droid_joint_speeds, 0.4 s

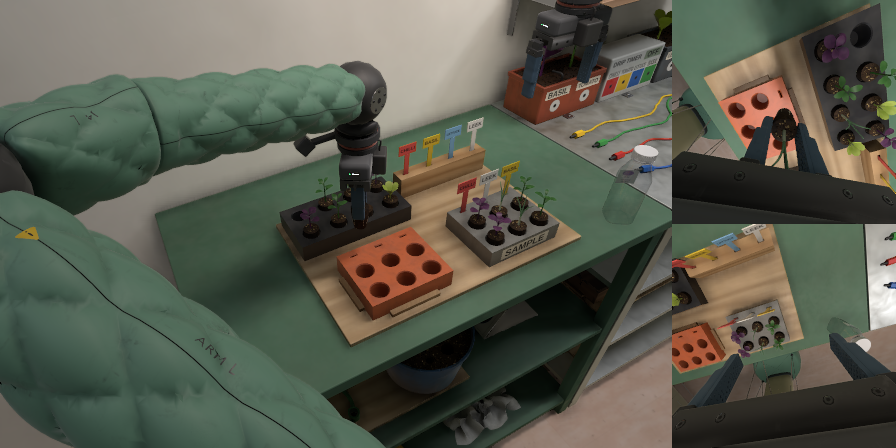R joints 120 51 -98 108 -68 98 -122, 700 -241 298, 0 0 -100, 0 -100 0, 110. L joints 128 39 -122 113 114 -74 122, 696 143 163, 0 0 -100, 87 -50 0, 29. Torso joints 557. Camera 124 388 670, 71 -25 -66, -38 -92 -6

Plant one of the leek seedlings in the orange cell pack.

[0.00, 0.00, 0.00, -0.01, 0.00, 0.00, 0.00, 0.00, 0.06, -0.05, 0.01, 0.38, -0.04, 0.15, 0.39, 0.75, -0.002]
